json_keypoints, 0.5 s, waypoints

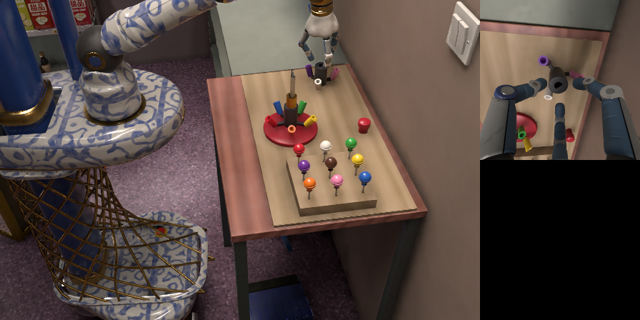R 627 212 99, 9 4 -100, 94 -34 7, 48, tips 0 -32 146, 27 16 146, -28 16 146. Base. Camera 390 -1074 916, -1 73 -69, 100 -2 -4
{"arm": {"points": [616.5, 207.9, 218.7, 595.3, 223.8, 96.9, 659.0, 200.6, 101.7], "thumb": [0.0, -31.8, 146.5], "index": [27.5, 15.6, 146.1], "middle": [-28.1, 16.1, 146.5]}, "base": [0.0, 0.0, 0.000]}

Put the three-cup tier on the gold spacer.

{"arm": {"points": [615.7, 206.8, 186.7, 595.2, 223.0, 64.8, 658.5, 199.7, 69.8], "thumb": [0.0, -30.9, 146.5], "index": [26.5, 15.1, 146.1], "middle": [-27.1, 15.6, 146.4]}, "base": [0.1, 0.0, 0.000]}
